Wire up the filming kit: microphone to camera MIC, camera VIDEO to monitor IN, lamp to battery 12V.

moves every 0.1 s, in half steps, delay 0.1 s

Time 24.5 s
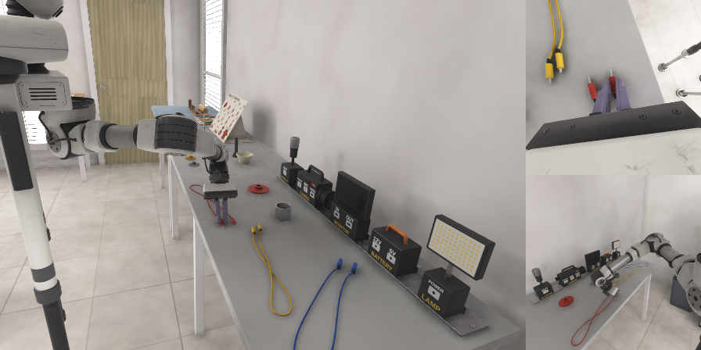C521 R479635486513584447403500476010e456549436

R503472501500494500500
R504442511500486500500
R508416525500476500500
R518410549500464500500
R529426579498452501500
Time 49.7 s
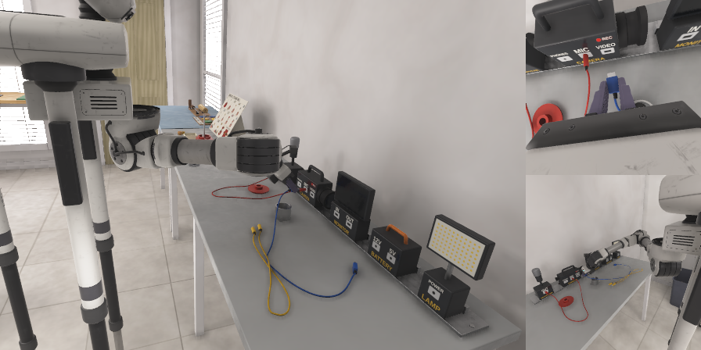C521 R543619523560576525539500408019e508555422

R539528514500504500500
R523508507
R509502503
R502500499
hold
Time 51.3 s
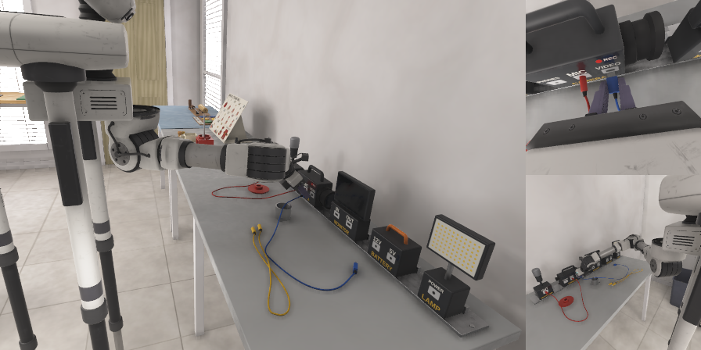C521 R555624528561576523535500406019e510559427

R527500510
R528500509501500497500
R527500510
R522500508
R507500502501500497500
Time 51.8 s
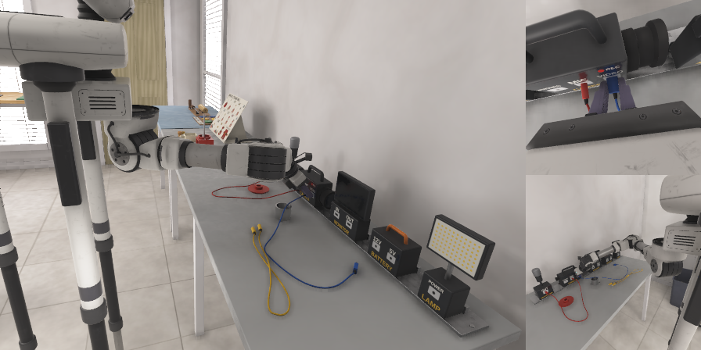C521 R557624529561576523535500406019e511559429

R499500498500500500500
R497500499
hold
hold
R497500499500500500512
Re500492500
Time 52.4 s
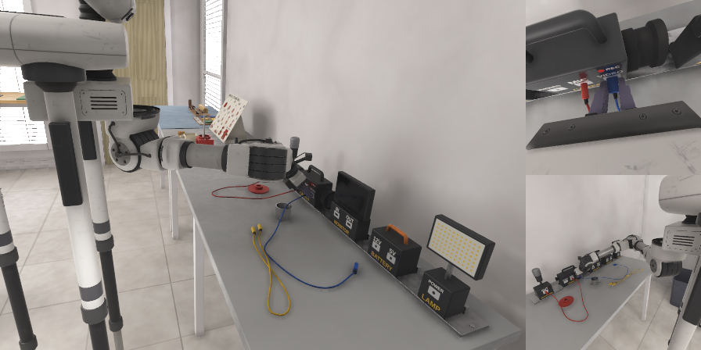C521 R557624529561576523535500406019e511559429

hold
hold
hold
hold
R495490497
R484472491500496500500
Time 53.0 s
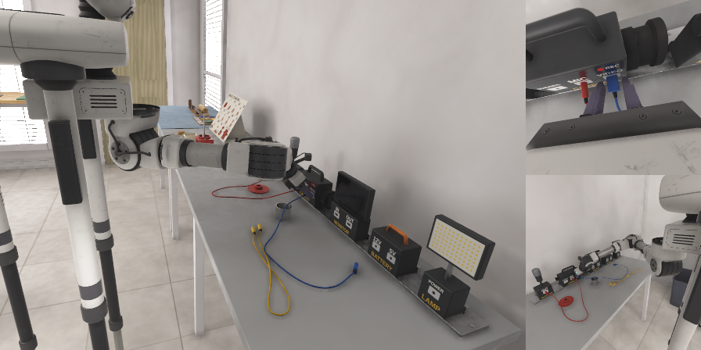C521 R557624529561576523535500406031e510558428

R475454475498492501500
R469440451499486503500
R476444422499480503500
R495462396499476503500
R512482380497474503500
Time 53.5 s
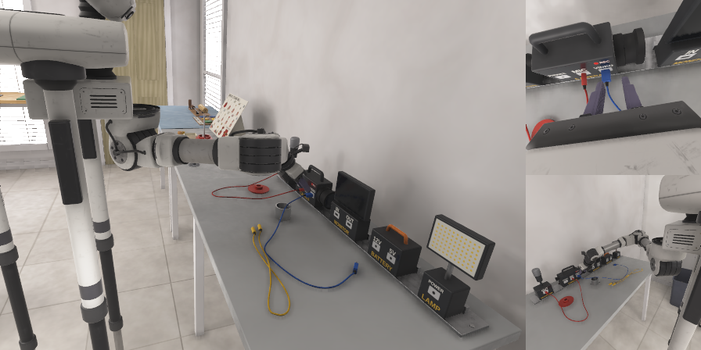C521 R551612517558576529545500411031e501549410

R523496374497476505500e413476392
R526500375499476504500
R528502375499476503500
R528502375497476503500
R528504375497476503500
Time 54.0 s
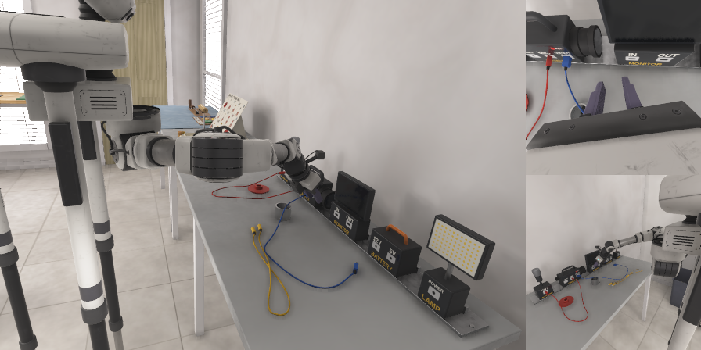C521 R557610485548578540563500422031e480546386

R528502375497476503500
R528502375499476503500
R526502375497474503500
R526504375496474501500
R526504377496474501500
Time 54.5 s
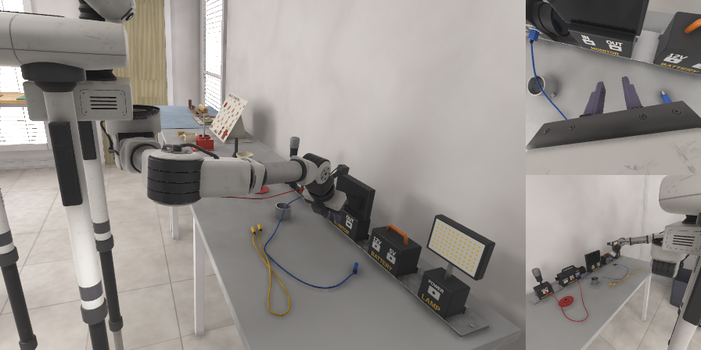C521 R564610454537580547578500437031e468556376

R528508377496474501500
R530520389497476503500
R530540412497476503500
R528550444498480501500
R521548476497488499500
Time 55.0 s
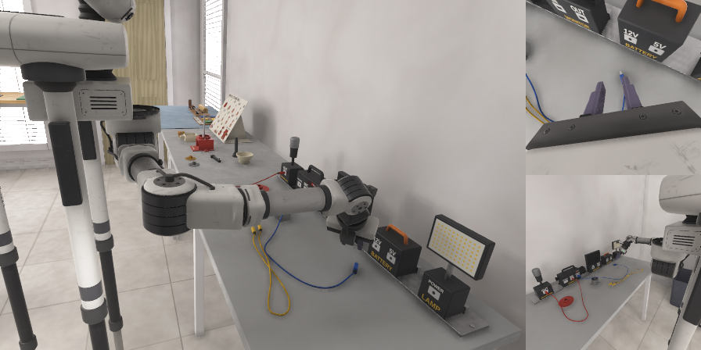C521 R571615428527581552588501453031e469565376

R513534496497494499500
R505516503
hold
hold
hold
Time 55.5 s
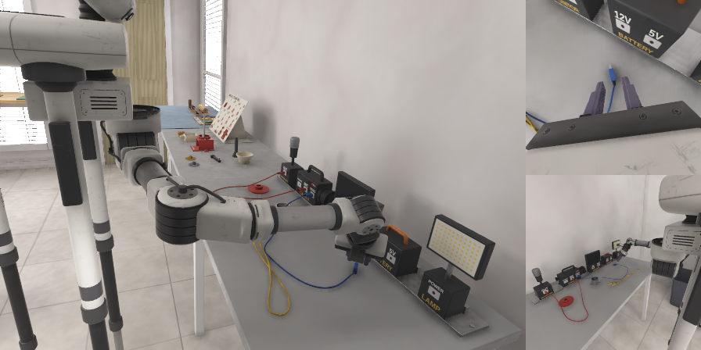C521 R574622425524581553591500459031e472570378

R494512521508498516494
R488522540515496531500
R486528551516496537500
R487524542513496534500
R492520526507498521500
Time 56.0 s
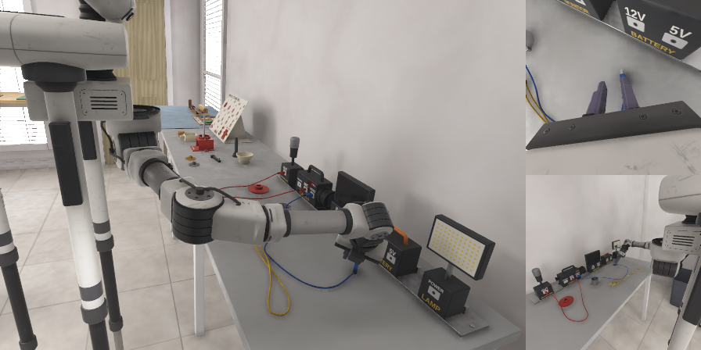C521 R572626433504579561590524463025e481573385

R497518509
R500512500501500502500
R500508500
hold
hold
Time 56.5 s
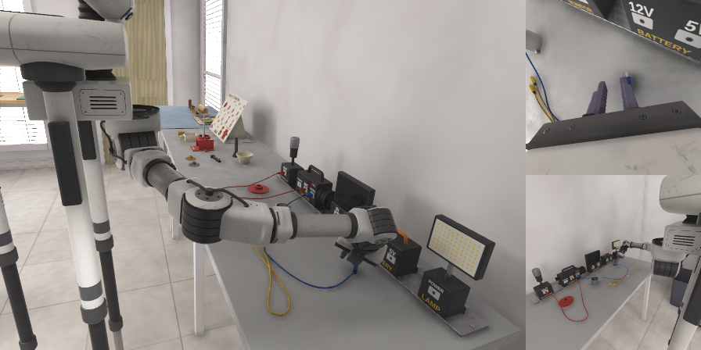C521 R571628435501578563589528464024e482574386

R506506498497500499500
R511506496496500493500
R518508492490500478500
R518512492483500461500
R516518492477500449500
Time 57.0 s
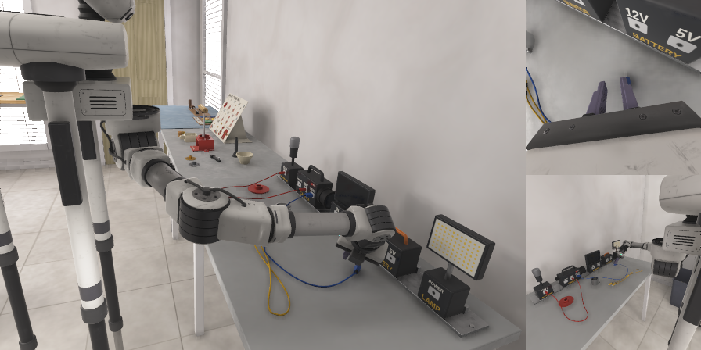C521 R574628433513581558592513462025e479573383

R513520494475498445500
R511520494479498450500
R511516496482498458500
R515508495489500472500
R516504492494500483500
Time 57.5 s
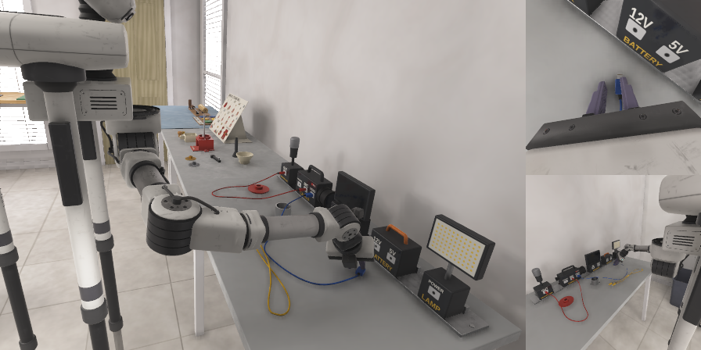C521 R578632432544578544589471464025e468575376

R520502491
R520502491500500500500
R515502493505500515500
R508506493512500530500
R503508495518500540500
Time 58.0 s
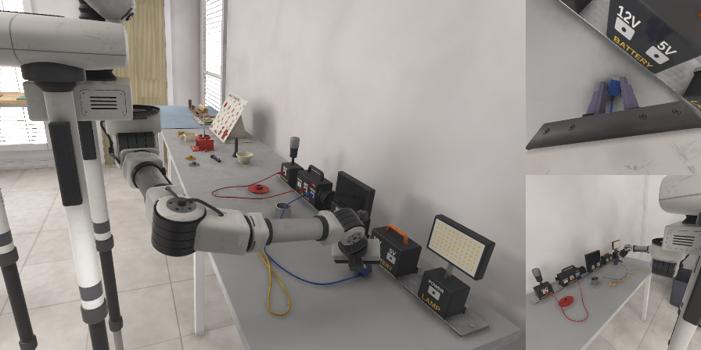C521 R581633430539579547590478463025e473576379

R499510496518502542500
R498504501512500530500
R498502501504500513500
hold
hold
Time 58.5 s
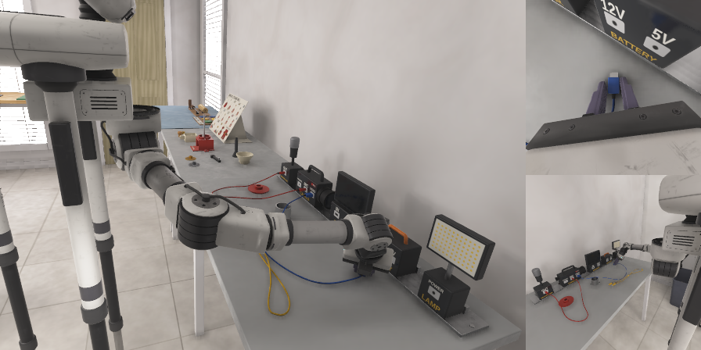C521 R581634430521581554593501462025e480576385

hold
hold
hold
R500500500500500500475
hold
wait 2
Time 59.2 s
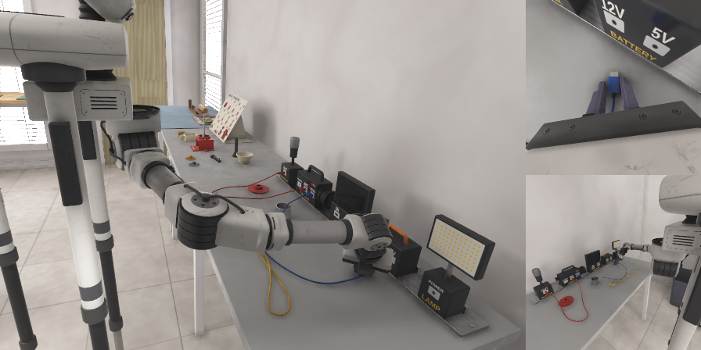C521 R581634430522581554592501462022e480576385

hold
hold
R500488500
R500464500500504500500
R496434508500510500500
R486408522499518498500
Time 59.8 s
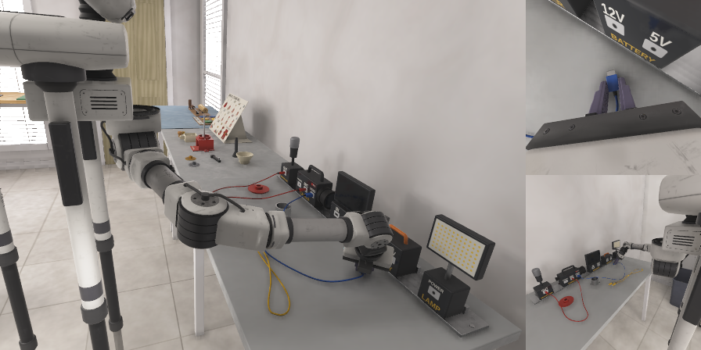C521 R581630430523581553592501460019e479573384

R473410551499528498500
R456434584500538500500
R446466611501542502500
R441486619500544500500
R439496622500544500500
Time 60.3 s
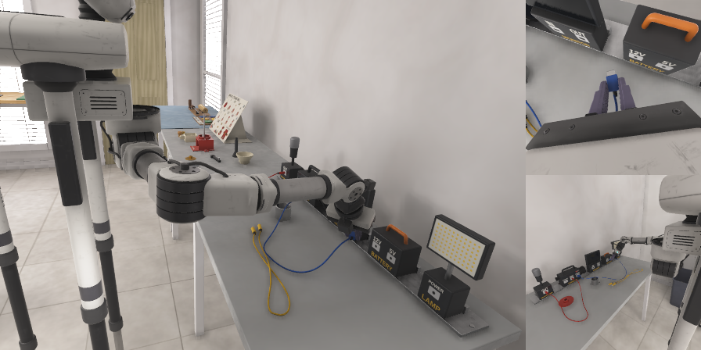C521 R572613448537582544577500436019e472553379

R439500620502544499500e526424533
R443502618503544501500e542468537
R449508618503544501500e560494545
R469522603501540502500e574512557
R504544575500532500500e575530559
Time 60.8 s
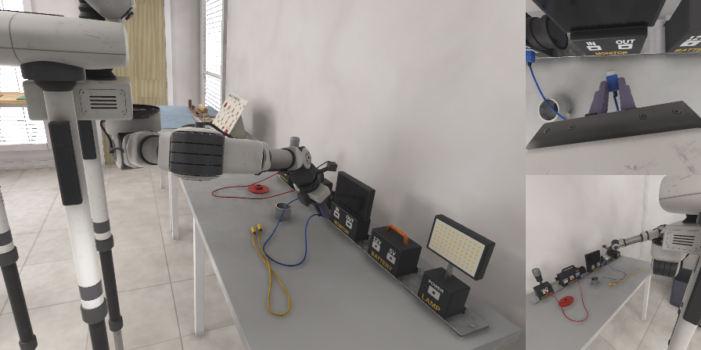C521 R557614478550582527548500412019e484544390

R534554544500522500500e561540549
R544540523e542532537
R535518511502504499500e522516520
R516504505e510508511
R504500501
